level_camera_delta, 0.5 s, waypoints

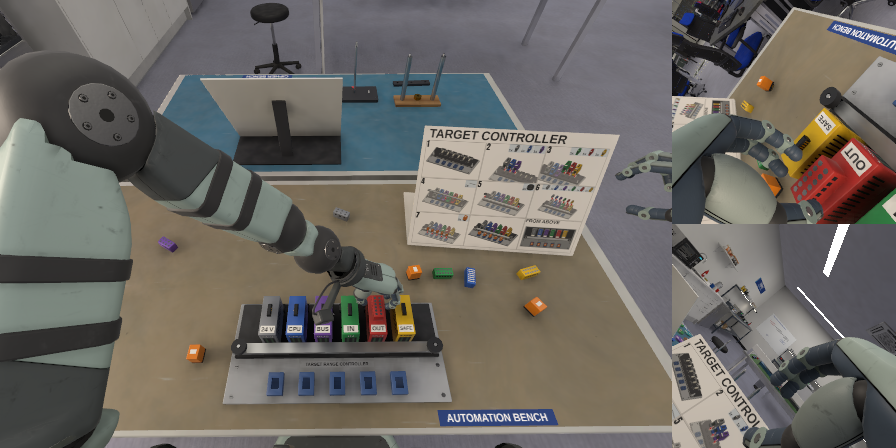R 419 312 294, -22 76 61, -26 -65 72, 37, tips 13 14 105, 20 64 106, 5 64 105, -8 34 55. L 76 546 232, 4 100 1, -100 4 -5, 32, tips 13 -17 104, 24 -60 105, 4 -61 105, -9 -36 50. Base. Head 0 53. Camera 1493, 0 80 61, 100 0 0

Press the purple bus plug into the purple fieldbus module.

R499500500500500500500t500501499i500500500m500500500r500500500 L309481575500475500510t499505501i496493501m501494500r501502505 B500500500
